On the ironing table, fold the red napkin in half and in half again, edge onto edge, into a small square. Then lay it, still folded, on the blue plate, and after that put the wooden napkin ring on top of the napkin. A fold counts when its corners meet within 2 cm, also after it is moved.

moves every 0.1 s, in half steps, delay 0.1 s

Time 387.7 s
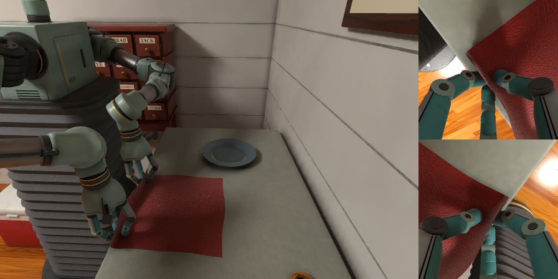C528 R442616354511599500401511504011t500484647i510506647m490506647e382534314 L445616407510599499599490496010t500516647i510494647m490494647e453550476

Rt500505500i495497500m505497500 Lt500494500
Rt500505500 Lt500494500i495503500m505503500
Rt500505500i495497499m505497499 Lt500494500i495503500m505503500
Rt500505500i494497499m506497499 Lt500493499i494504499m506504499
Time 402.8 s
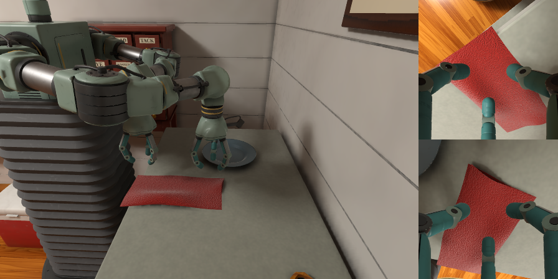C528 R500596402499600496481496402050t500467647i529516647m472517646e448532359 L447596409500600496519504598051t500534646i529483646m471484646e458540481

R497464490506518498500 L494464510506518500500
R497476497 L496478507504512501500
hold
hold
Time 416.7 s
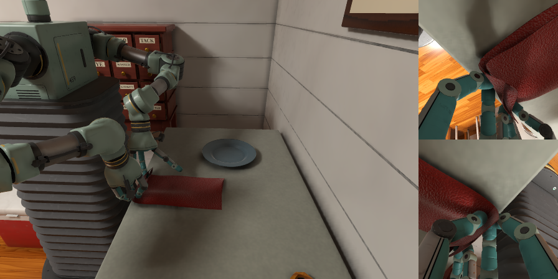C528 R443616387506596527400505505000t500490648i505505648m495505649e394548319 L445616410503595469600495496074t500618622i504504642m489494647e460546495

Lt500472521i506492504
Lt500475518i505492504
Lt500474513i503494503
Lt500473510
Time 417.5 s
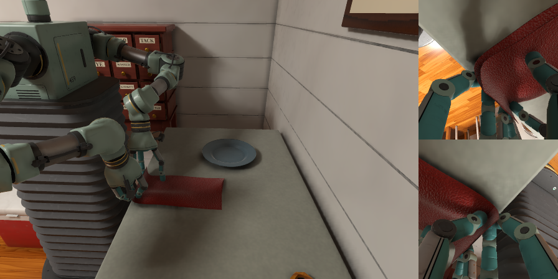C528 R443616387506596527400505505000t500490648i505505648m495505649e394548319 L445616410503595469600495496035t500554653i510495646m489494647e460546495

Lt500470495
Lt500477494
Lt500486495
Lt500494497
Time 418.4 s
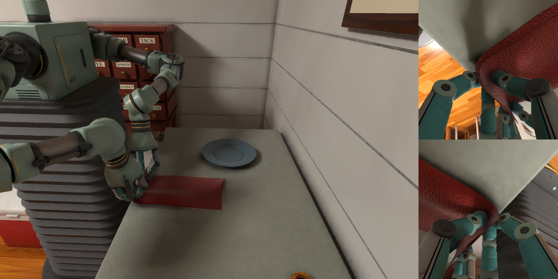C528 R443616387506596527400505505000t500490648i505505648m495505649e394548319 L445616410503595469600495496004t500513647i508495647m492495647e460546495

Lt500493499i495503499m506504499
Lt500497499i494504499m507504499
Li494505499m506505498
Lt500490495i491507494m510507493
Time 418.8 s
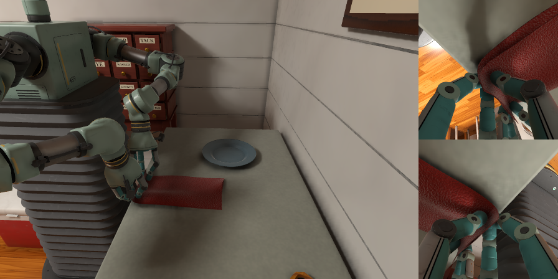C528 R443616387506596527400505505000t500490648i505504648m495505649e394548319 L445616410503595469600495496002t500512649i506495648m494495649e460546495

Lt500478489i478513483m523514482
Lt500469481i468519470m533519469
Lt500468478i466521466m535521465
Lt500469479
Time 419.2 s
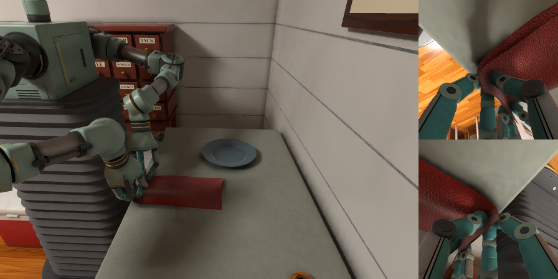C528 R443616387506596527400505505000t500490648i505504648m495505649e394548319 L445616410503595469600495496000t500511648i505495648m495496649e460546495

hold
Li467521467
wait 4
R509478502500500506500 L509480502500500506500
R519458501500498515500 L519460501500502515500
R533440499501498520500 L533440499501502520500
R543434499502496524500 L541432499500504525500
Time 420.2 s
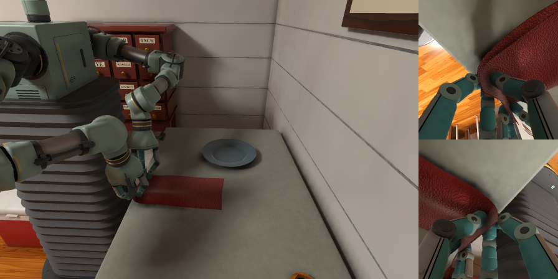C528 R444614387503596527400502505000t500490648i505504648m495505649e396548319 L447614410501595469600498496000t500510648i505495648m495496648e461544496

R551432499502496524500 L549430499500504523500
R556432500502496522500 L555432498499504521500
R560438500501498518500 L562436498500502516500
R564444499500498515500 L564444497500502515500
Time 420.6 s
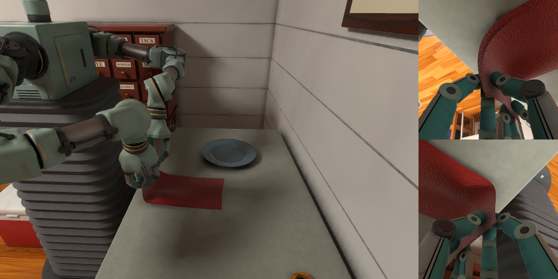C528 R452603386490595528401488503000t500489648i505504648m495505649e406545323 L454603409488594470599511494000t500510648i505495648m495496648e462539497

R570452498501498510500 L569452496499502513500
R574462497500498508500 L574462497501502510500
R578476498 L578476498499500504500
R580490497499500498500 L578488498499500498500
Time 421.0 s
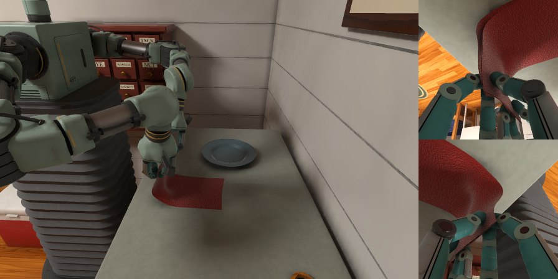C528 R463595386482594529402481501000t500489648i505504648m495505648e417542328 L466595408480593470598519493000t500511648i505495648m495497648e462534495

R580504497498502492500 L578504498500498492500
R576516496497502490500 L578516496499498490500
R572528497499502490500 L574528497499498490500
R570536498499500490500 L570538498499498490500
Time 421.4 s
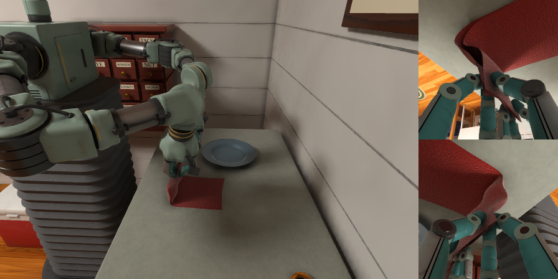C528 R477596385484595528402483502000t500489648i505504648m495505648e425541334 L480595407482594470598517493000t500510648i505495648m495497648e461532489

R564546497499502490500 L562548500499498490500
R558554499499502490500 L556554500499498490500
R548558500499502490500 L546558500499498490500
R539558500499502490500 L537558500499498490500
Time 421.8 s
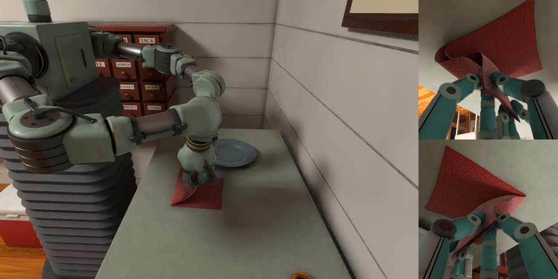C528 R489603384489595528401488503000t500489648i505504648m495505648e430544339 L491603407486594470599512494000t500510648i505495648m495497648e458537482

R529550499498500492500 L527548501
R521538501498500492500 L519538501500500494500
R511522501 L509522504
R504510501
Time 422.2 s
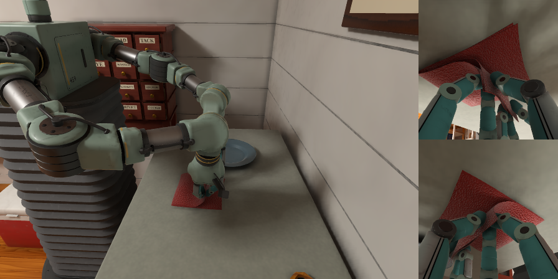C528 R495612384493596528400492503000t500489648i505504648m495505648e433549343 L498612406490595469600508495000t500510648i504495648m495497648e454542474

L497502505
hold
hold
hold
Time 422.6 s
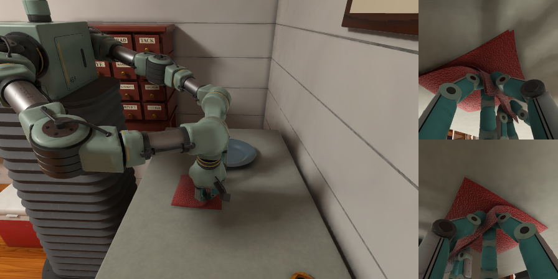C528 R496614384495596528400493503000t500490648i505504648m495505648e433550344 L499614406491595470600507494000t500511648i504495648m495497648e452543471

hold
hold
R491482505501502502500 L485482506
R485466504502504506500 L479466506499502502500
R474444505500504508500 L469444508500504506500
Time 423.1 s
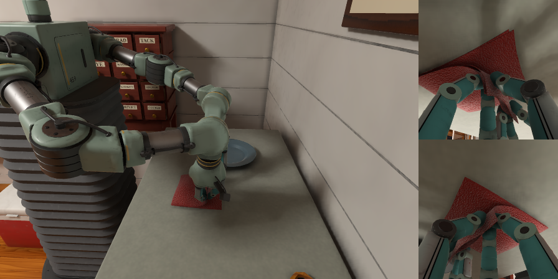C528 R496614384494596528400493503000t500490648i505504648m495505648e433550344 L499614406491595470600507494000t500511648i504495648m495497648e453543471

R464430504501502510500 L459428509499504511500
R447422504501502510500 L442420509500504508500
R433422506 L428422509500504506500
R421430507 L416428510499504504500
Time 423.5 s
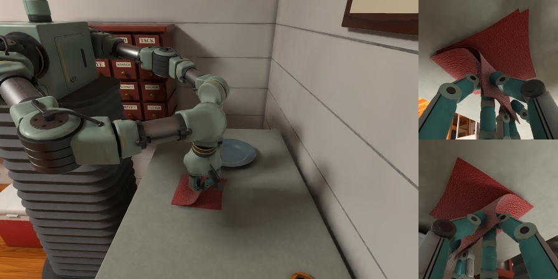C528 R491604384490595528401488505000t500490648i505504648m495505648e431545340 L493604406487594470599511492000t500510648i504495648m495497648e458537480

R413436509501502502500 L408436510499504502500
R409440508501504502500 L406440511501504502500
R409442508 L403442509500504500500
R409442508500502500500 L405442509499502498500
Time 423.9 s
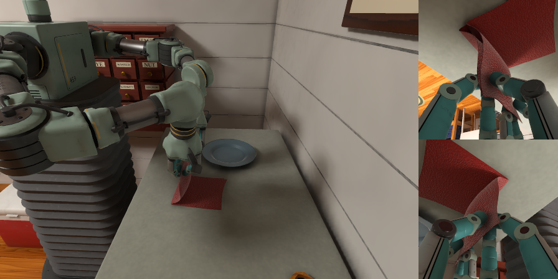C528 R477593385489595529401487506000t500490648i505504648m495505648e423540332 L479593407485594470599512490000t500510648i504495648m495497648e462530491

R411442507499498498500 L405442509499498498500
R409440508499496496500 L406442511499496496500
R409442508499496496500 L405442509499494496500
R409446508499496498500 L405446509
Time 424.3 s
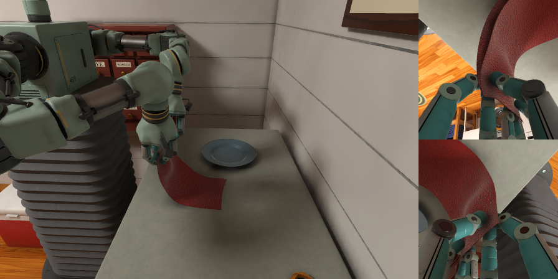C528 R463583386490595529401488507000t500490648i505504648m495505648e414537325 L464584408487594470599511491000t500510648i504495648m495497648e463524497

R409452508500496500500 L405452507500496500500
R417460506500496500500 L413462507
R427466505 L423468506500498500500
R441474505 L437474504500498500500
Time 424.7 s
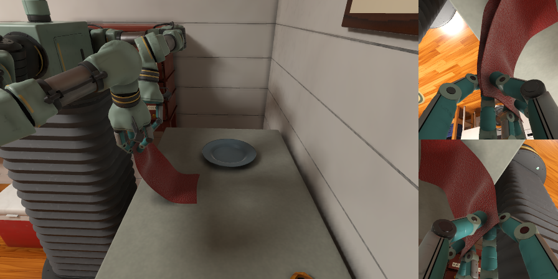C528 R448575387491596528401490505000t500490648i505504648m495505648e406533321 L448576409489594469599510493000t500510648i504495648m495497648e463518498

R456480506501498502500 L453480504
R472488503 L472486503
hold
L495496503501500502500
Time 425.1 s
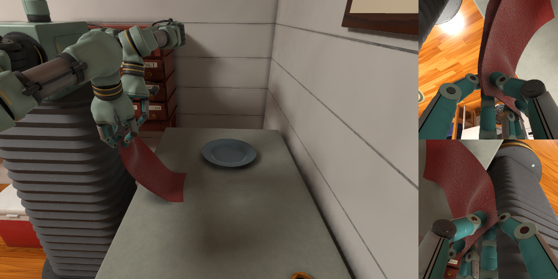C528 R440572387491596528401489504000t500490648i505504648m495505648e402531319 L440572410489594469599509494000t500510648i504495648m495497648e462516496

L497498503
hold
hold
hold
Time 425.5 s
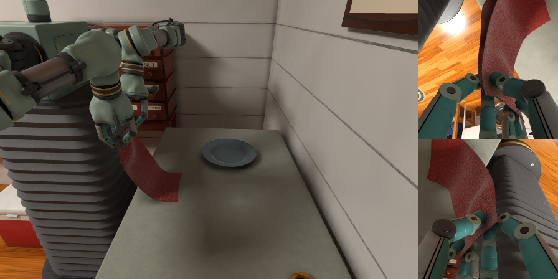C528 R439572387490595528401489503000t500490648i505504648m495505648e401531319 L439572410488594469599510494000t500510648i504495648m495497648e462516496

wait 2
R487498514499506498500 L495498512500506500500
R477502523500512500500 L491502519500512500500
R471516522501512502500 L483516521501514502500
R471530516502508506500 L479530516501510504500
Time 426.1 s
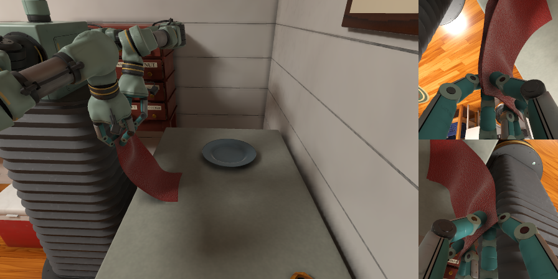C528 R437572389492596528401489507000t500490648i505504648m495505648e401531319 L439573411487594470599510491000t500510648i504495648m495497648e463516497

R473542509502502506500 L475542509500506508500
R474548505500498508500 L476548504500502508500
R478552502500496508500 L478552504501500510500
R482550503501496510500 L482552503501498510500
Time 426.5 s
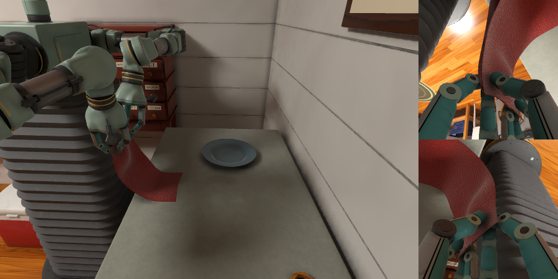C528 R433580391488595529401485508000t500490648i505504648m495505648e399534318 L435580413482594471598514487000t500511648i504495648m495497648e463521498

R486546504500496508500 L486544502501498510500
R488536503500496506500 L488536503m535521466
R492522502 L492522502501500504500
R494510502501498502500
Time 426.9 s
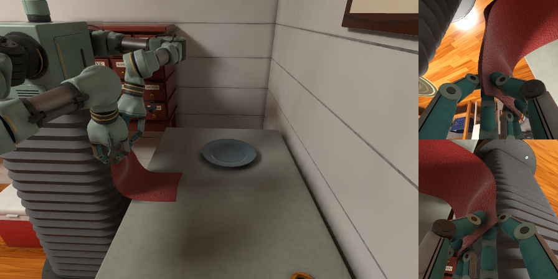C528 R431587391483594529402481506000t500489648i505504648m495505648e399537318 L433587413478593471597520488000t500511648i504495648m495497648e463529498

hold
L497498503
hold
hold
R513500503 L513500503
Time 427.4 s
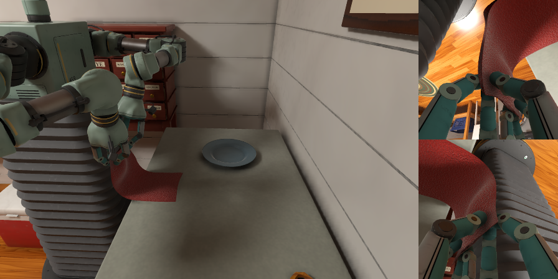C528 R431588391482594529402480505000t500489648i505504648m495505648e398538318 L433588413477593471597520488000t500511648i504495648m495497648e463530498

R530504502 L530504502500498500500
R552510502 L551510505
R567516503499498498500 L566516505499496498500
R576524505499498496500 L574526505499496496500
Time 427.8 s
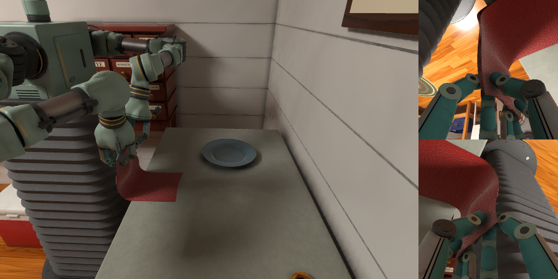C528 R436590391482594529402480505000t500489648i505504648m495505648e401539319 L438590413477593471597520489000t500511648i504495648m495497648e463530499

R576532505498498494500 L574534505498496494500
R573540503499498490500 L569540504498496492500
R569546502499500488500 L565546503499496488500
R558556501499500488500 L557556503499496488500
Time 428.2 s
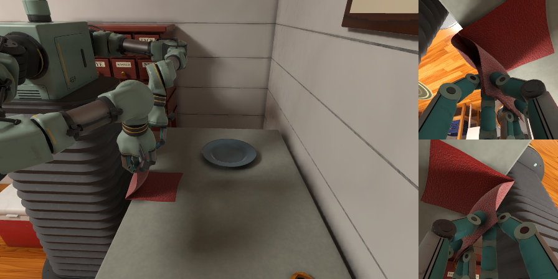C528 R450596391485595529402483504000t500489648i505504648m495505648e409542323 L451596413481594470598517491000t500511648i504495648m495497648e463532501

R548564502499500488500 L547566504499496488500
R536568503499500488500 L536568503499496488500
R528564503499500490500 L528566503499496490500
R519554503498502492500 L519554501500498492500
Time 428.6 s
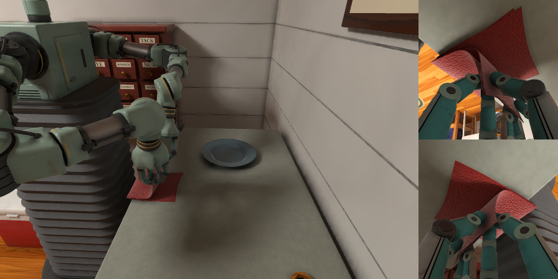C528 R458607391491595528401489504000t500490648i505504648m495505648e412547326 L459607413488594469599511493000t500510648i504495648m495497648e463538501

R513540501498502494500 L513540503500498494500
R507524502 L507524502
R502510501499500496500
L497504503499500498500
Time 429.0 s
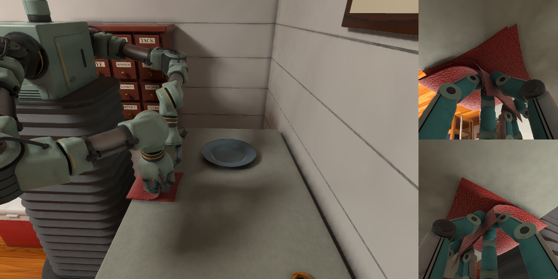C528 R461614391494596528400492505000t500490648i505504648m495505648e412551328 L462613413491595469600507494000t500510648i504495648m495497648e462542500

hold
L497498503
hold
Rt500528482i470481472m531480471 Lt500473482i471519472m531518471
Rt500510491i488491487m512491487 Lt500490492i489509488m513508487
Rt500489497i512505497m488505497 Lt500511498i512495498m488494498
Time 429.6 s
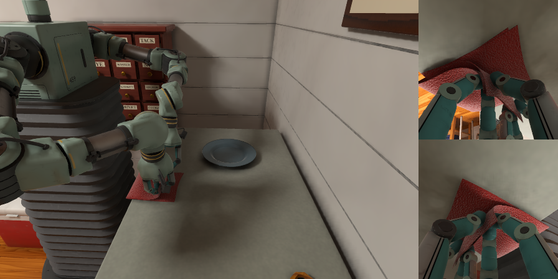C528 R461614391495596528400493505000t500489648i505504648m495505648e412551328 L462614413492595469600507494000t500511648i504495648m495497648e462542500

Rt500482499i520510499m480510499 Lt500518499i520490500m480489499
Rt500481500i523512500m478512500 Lt500519500i523489501m478488500
Rt500489501i514508502m486508501 Lt500511501i515492502m486492501
Rt500497500m495503500 Lt500503500i506497500m495497500
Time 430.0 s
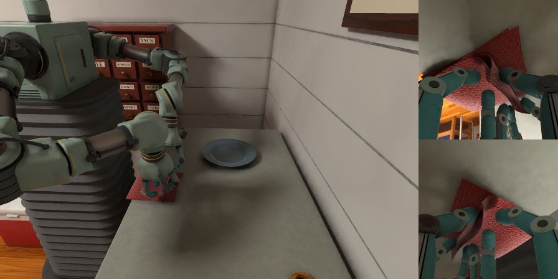C528 R461614391495596528400493505033t500474646i520512646m480512646e412551328 L462614413492595469600507494033t500526646i520488646m480488646e462543500

Ri500500501
Lt500499500i499500500
hold
hold
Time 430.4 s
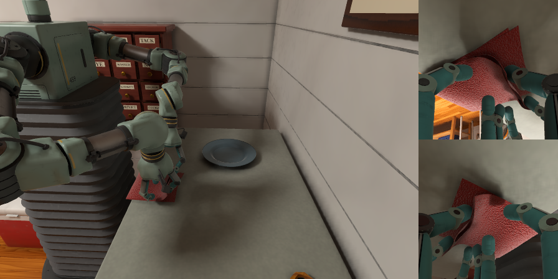C528 R461614391495596528400493505043t500470646i525515647m474515646e412551328 L462614413492595469600507494043t500529646i526485646m474485646e462543500

hold
R501488502 L501488502
R504474501 L503474503
R506452498 L508452506
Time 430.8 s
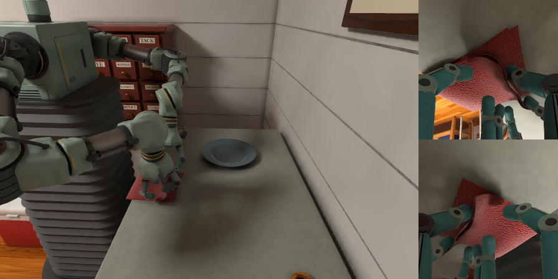C528 R461613391495596528400493505043t500471646i525514647m475515646e412551328 L462613413492595469600507494042t500529646i525485647m474485646e462542500

R507432494 L509432510
R503420487501500496500 L504420515499498496500
R495418481500500492500 L496418524500498492500
R487428476499500490500 L489428530499496490500
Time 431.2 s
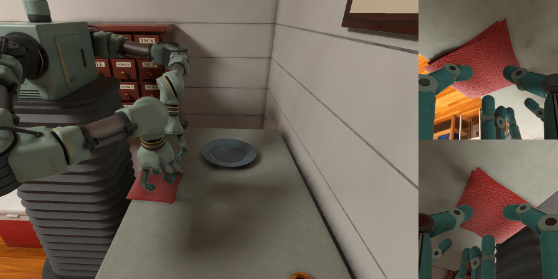C528 R462603389496596528400494505043t500471646i525514647m475515646e412547327 L464603415493595469600506494042t500529646i525485647m474485646e463536502

R486440479499498490500 L486440526499498490500
R488460485 L489458520500498492500
R494476493
hold
